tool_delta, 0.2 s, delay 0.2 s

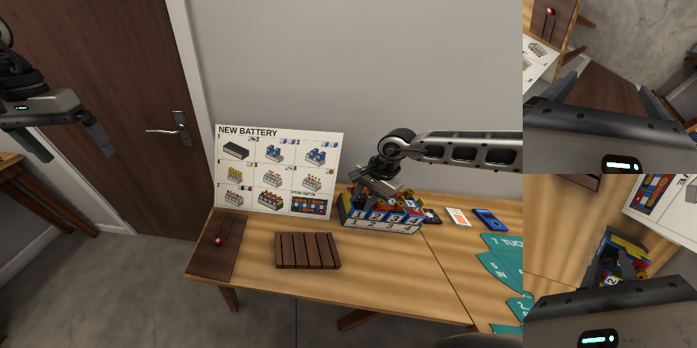R 310 426 341, 0 100 0, -53 0 85, 31. L -393 217 305, 0 100 0, -98 0 -17, 110. Base. Camera 539, 0 67 74, 100 0 0

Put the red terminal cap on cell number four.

R508503469500500498500 L500500500 B500500500
